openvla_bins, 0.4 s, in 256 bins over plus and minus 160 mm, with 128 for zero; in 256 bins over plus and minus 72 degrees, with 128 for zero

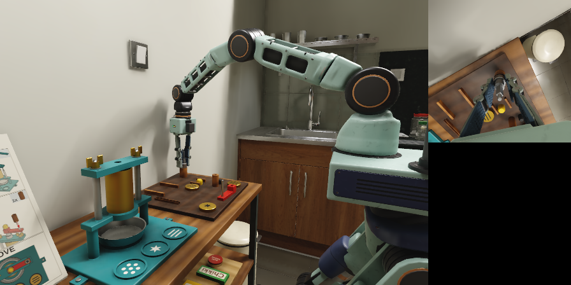R -129 80 1076, -2 99 17, 63 -12 77, 29. Base. Camera 339, 1 -99 -17

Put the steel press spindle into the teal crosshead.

128 124 127 128 128 128 0 128 128 128
